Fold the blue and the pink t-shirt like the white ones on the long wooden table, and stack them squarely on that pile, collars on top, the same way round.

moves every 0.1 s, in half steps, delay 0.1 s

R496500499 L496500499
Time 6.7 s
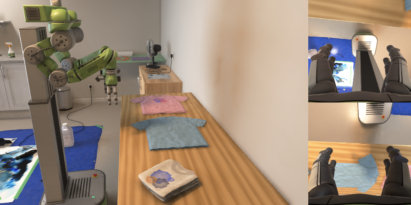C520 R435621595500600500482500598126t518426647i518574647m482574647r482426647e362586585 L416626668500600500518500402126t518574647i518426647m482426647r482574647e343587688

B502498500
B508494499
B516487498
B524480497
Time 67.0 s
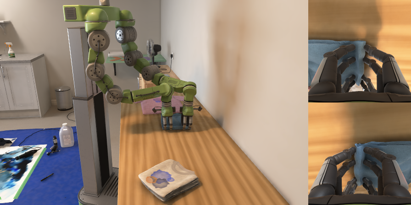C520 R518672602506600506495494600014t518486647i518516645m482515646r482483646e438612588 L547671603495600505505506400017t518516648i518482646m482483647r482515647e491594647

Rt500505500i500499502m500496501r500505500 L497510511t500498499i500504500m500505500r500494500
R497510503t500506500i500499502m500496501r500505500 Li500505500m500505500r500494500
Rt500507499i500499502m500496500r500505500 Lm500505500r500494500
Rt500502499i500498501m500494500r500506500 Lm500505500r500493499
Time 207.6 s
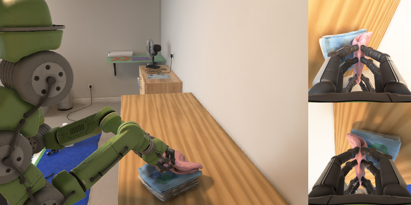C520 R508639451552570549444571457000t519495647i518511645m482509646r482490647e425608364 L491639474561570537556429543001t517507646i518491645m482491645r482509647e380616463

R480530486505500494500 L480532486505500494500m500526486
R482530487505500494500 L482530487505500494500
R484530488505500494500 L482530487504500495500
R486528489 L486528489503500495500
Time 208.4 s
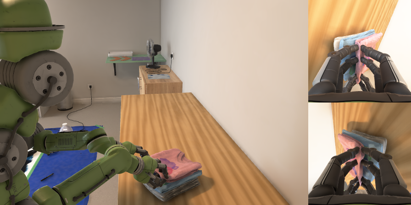C520 R502651447557563553450578462000t519495647i518511645m482509646r482489647e418608355 L485651470566562542550422538001t517507646i518491645m482491645r482509647e370615467

R490522493 L492520494502500496500
R493512496502498496500 L495512497
hold
hold
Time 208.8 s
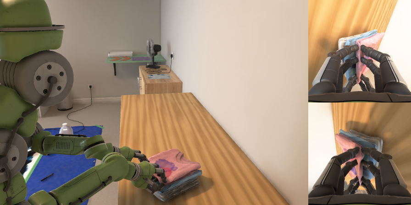C520 R501654446558561554451579463000t519495647i518511645m482509646r482489647e417608353 L484654469567561542549421538001t517507646i518491645m482491645r482509647e369615468

hold
hold
R500500500
R503500499 L500500500
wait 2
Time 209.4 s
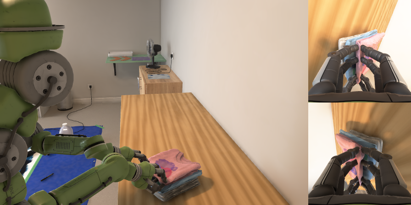C520 R502654446558561554451579463000t519495647i518511645m482508646r482489647e416608353 L484654469567562542549421538001t517507646i518491645m482491645r482509647e369615468

hold
R496502498 L496502498
R495504496 L495504496
R494504495 L494504495
R494502495 L494504495
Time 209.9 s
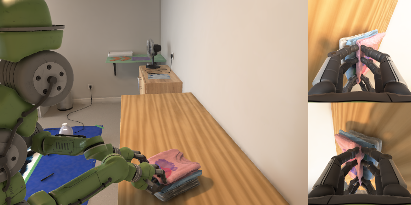C520 R501654445558561554451579463000t519495647i518511645m482508646r482489647e416607353 L483655469567561542549421537001t517507646i518491645m482491645r482509647e369615468

hold
hold
R498500499
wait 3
R498498499500502500500t499521488i500473486m500472484r500530483 L498498499t501481490i500524487m500525487r500472483
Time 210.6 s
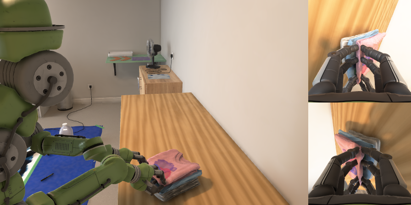C520 R501655445558561554451579463000t519495647i518511645m482508646r482489647e416607352 L483655468567562542549421538001t518507646i518491645m482491645r482509647e369615468

Rt500511493i500483492m500483491r500519490 L498496499t501490494i500514493m500515493r500483490
R496496498t500493498i500501499m500502498r500500497 L496494498t501506499i500497499m500497499r500502497
R496496498t500482499i500513501m500515500r500487499 Lt501516501i500485502m500486502r500515500
R496494498t499481500i500516502m500517501r500485500 L496496498t501517501i500483502m500483502r500516500
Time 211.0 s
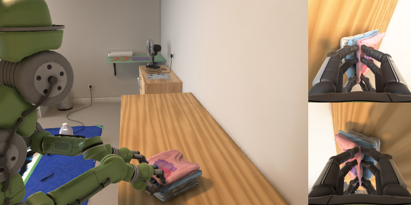C520 R500654445559561553451579463009t519487646i518512645m482512645r482487646e416607352 L483654468567562542549421538010t518514646i518488645m482487645r482512645e369615468

Rt499485501i500514502m500517501r500484501 L497496496t500513501i500485502m500485502r500515501
R498496499t500495500i500506500m500507500r500493500 L499494497t500505500i500494501m500494501r500506501
R499496497i500502500m500501500r500499500 L498496499m500499500r500501500
R497494496t500502500 L498496499t500499500
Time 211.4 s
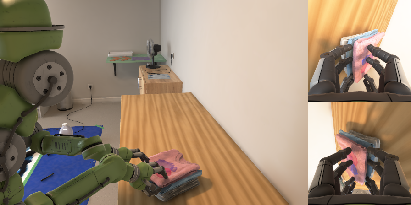C520 R500653444559561553451579463035t519474646i518525646m482526646r482474646e415607351 L482653468567561542549421538035t519526647i518474647m482474647r482526647e369615469

R496494498 L496496498i500501500
L496494498
R498496499
L498498499
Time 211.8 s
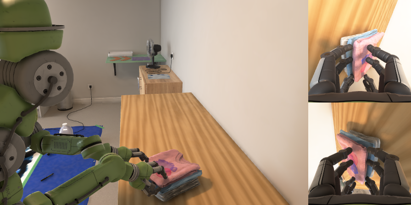C520 R500653444559561553451579463034t518476646i518525647m482525647r482475646e415607351 L482653467567561542549421538034t519525647i518475647m482475647r482525646e368615469

hold
hold
R488498492 L488498492
R478496485 L479496483
R474494481 L476494481
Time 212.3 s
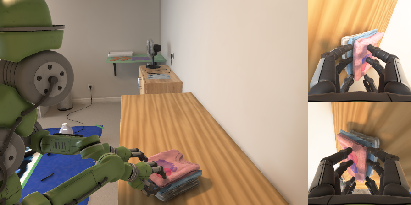C520 R498652443559561553451579463034t518476646i518525647m482525647r482475646e414606348 L480652466567562542549421538034t519525647i518475647m482475647r482525646e367615470

R476490481 L477490482
R479488483498500504500 L478486485498500504500
R482484487495498506500 L480484486496500507500
R483478489494500508500 L484480488494500508500
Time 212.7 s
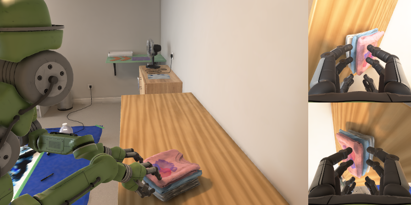C520 R493649439557564552449577461034t518476646i518525647m482525647r482475646e412603344 L475649462565564541551423539034t519525647i518475647m482475647r482525646e366614473

R485476490494500508500 L486476489495500506500
R490484493 L490484493497500505500
hold
hold
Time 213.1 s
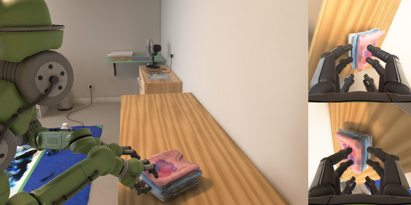C520 R491647438555566551447575460034t518476646i518525647m482525647r482475646e412602343 L473647461563567540553426540034t519525647i518475647m482475647r482525646e367614473

hold
hold
R503494495497500501500t500497500i500503500m500503500r500497500 L496494505497500501500t500503500i500497500m500498500r500503500
R505488489496500503500t500491500i500508500m500508500r500492500 L489488508496500505500t500508500i500492500m500492500r500508500
R507486486496502505500t500486500i500513500m500514500r500486500 L483482512497500505500t500513500i500486500m500487500r500514500
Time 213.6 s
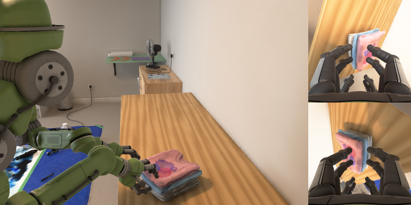C520 R491646436554568550446574459040t518472647i518528647m482528647r482472646e411601344 L472646462562568539554427541039t519528647i518473647m482473647r482528646e366613473

R510486485495502506500t500483500i500517500m500517500r500483500 L480482513496498507500t500517500i500483500m500483500r500517500
R511484483495500506500t500482500i500518500m500519500r500481500e489506517 L481482515496498507500t500518500i500482500m500481500r500518500
R511480483495500506500t500482500i500519500m500519500r500481500e489508517 L483480516496498507500t500518500i500481500m500481500r500519500
R510482480493500505500t500482500i500519500m500519500r500481500e493510519 L482478518496498509500t500518500i500481500m500481500r500519500
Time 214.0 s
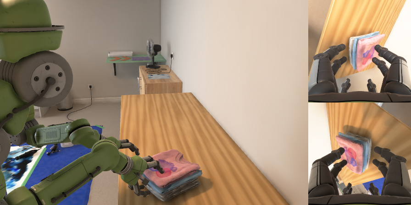C520 R493643433551572547443570457082t518451647i518548647m482549647r482451647e408602347 L468642465558572537557431544081t519549647i518452647m482452647r482548647e363613472

R511480481493502505500t500485500i500519500m500518500r500482500e495506520 L480478517496498509500t500518500i500481500m500481500r500519500
R512480479493502505500t500483500i500519500m500518500r500482500e498504523 L481478520496500509500t500518499i500482499m500482499r500518499
R512478479492502507500i500514499m500514499r500486499 L481476522496500509500t500514499i500486499m500486499r500514499
R512478479494502508500 L482476523493498510500t500507500r500508500
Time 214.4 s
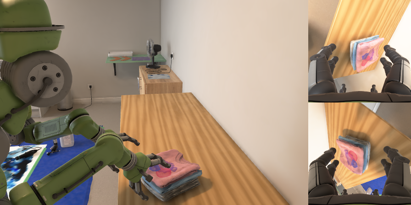C520 R496638429549576543440565454126t518430647i518572647m482571647r482429647e408603352 L464637468554577535562436546126t519572646i518429647m482429647r482571646e361611471

R512476479494502508500t500496500r500497500 L484476523493498510500
R512476479492500507500t500498500 L488476525496500509500
R514476480492502507500 L488476525496500509500
R514476480492504507500 L488476525496500509500
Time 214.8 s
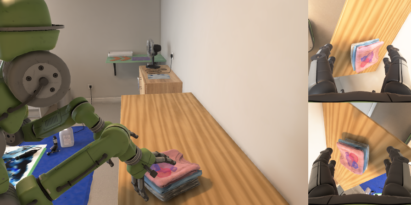C520 R499633424544581538435558451126t518426647i518574646m482574646r482425647e409603357 L461632474547582531566443549126t519574647i518426647m482426646r482574647e361611466

R514474480491504509500 L487474527496502509500
R514474480491504509500 L489476528496502509500
R514474480492504507500 L489476528496502509500
R513476482492504507500 L489476528497502510500
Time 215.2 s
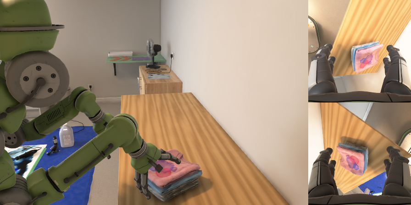C520 R501629420541585533431553450126t518426647i518574646m482574646r482426647e413603363 L459628479543586528570449550126t519574647i518426647m482426646r482574647e364610462

R512476484492504507500 L490478526497502510500e529502485
R512474484494504508500 L491478527496500509500
R512476484494504508500 L493478528496500509500
R513478486492502507500 L492480525496502509500
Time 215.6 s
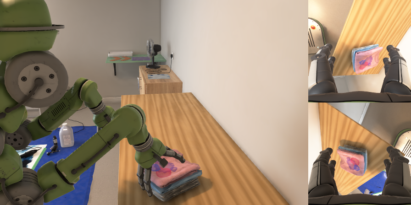C520 R504623416536589527426545450126t518426647i518574646m482574646r482426647e419601367 L456623485537590524574456551126t519574647i518426647m482426646r482574647e370610459

R511478486492502507500 L492480525496502507500
R511478487495504506500 L493482523496502507500
R508480488495504506500 L494482522
R507482490496502505500 L495484520497500505500
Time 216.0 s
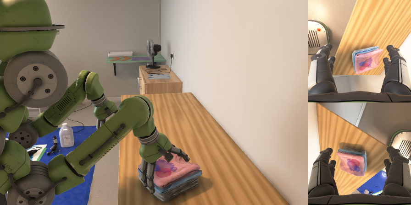C520 R506619413533592523423540449126t518426647i518574646m482574646r482426647e424599370 L455619490534592522576460551126t519574647i518426647m482426646r482574647e375608458

R507484490496502505500 L496486518497500505500
R504490493 L497490512
R501494498
hold
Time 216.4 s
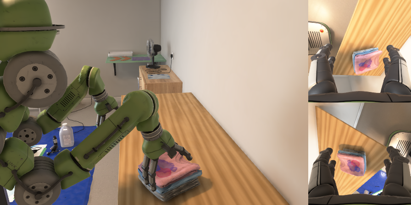C520 R507618412531593521422538449126t518426647i518574646m482574646r482426647e426597371 L455618492532593521577462551126t519574647i518426647m482426646r482574647e377606458

hold
hold
hold
hold
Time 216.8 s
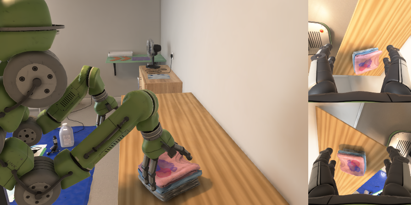C520 R507617412531593521422538449126t518426647i518574646m482574646r482426647e426597371 L455618492532593521577462551126t519574647i518426647m482426646r482574647e377606458

hold
hold
hold
hold
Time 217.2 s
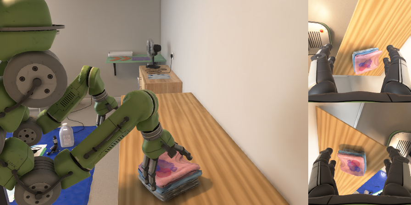C520 R507617412531593521422538449126t518426647i518574646m482574646r482426647e426597371 L455618492532593521577462551126t519574647i518426647m482426646r482574647e377606458

done
